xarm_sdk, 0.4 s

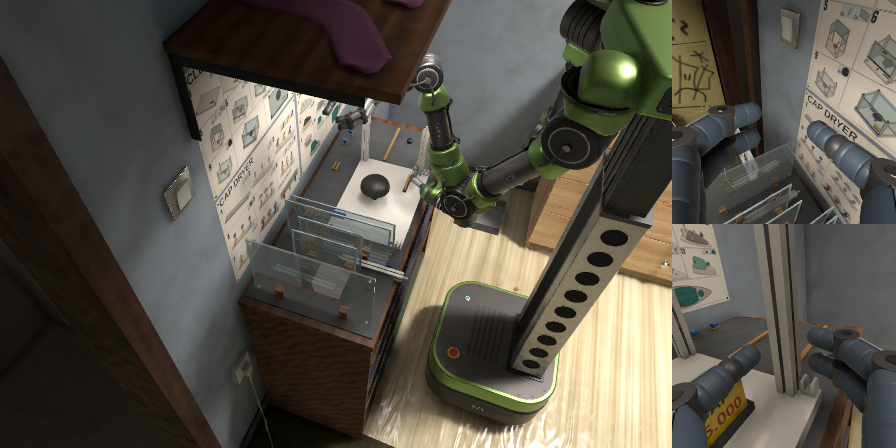R 429 -161 895, 49 -87 1, -87 -49 0, 37, tips 0 -27 145, 12 26 146, -12 26 146. L 597 246 1364, 51 81 -28, 84 -54 -3, 36, tips 0 27 145, 12 -26 146, -12 -26 146. Base. Camera 247 1138 2105, 24 -60 -76, -93 -36 0
right.set_servo_cartesian([429.2, -161.1, 894.9, 12.0, -89.7, 107.5])
right.set_gripper_position(247)
right.move_thumb(0.0, -27.4, 145.2)
right.move_index(11.5, 26.3, 146.4)
right.move_middle(-11.5, 26.3, 146.3)
left.set_servo_cartesian([597.4, 245.8, 1363.6, -173.4, -73.4, 51.2])
left.set_gripper_position(242)
left.move_thumb(0.0, 27.0, 145.4)
left.move_index(11.5, -26.0, 146.2)
left.move_middle(-11.5, -26.0, 146.2)
base.move(0.0, 0.0, 0.0)

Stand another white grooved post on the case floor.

right.set_servo_cartesian([415.1, -136.4, 895.7, 15.1, -89.7, 104.3])
right.set_gripper_position(244)
right.move_thumb(0.0, -26.7, 145.2)
right.move_index(11.5, 27.0, 146.4)
right.move_middle(-11.5, 27.0, 146.3)
left.set_servo_cartesian([597.4, 246.3, 1363.5, -173.7, -73.3, 51.4])
left.set_gripper_position(243)
left.move_index(11.5, -26.1, 146.1)
left.move_middle(-11.5, -26.1, 146.2)
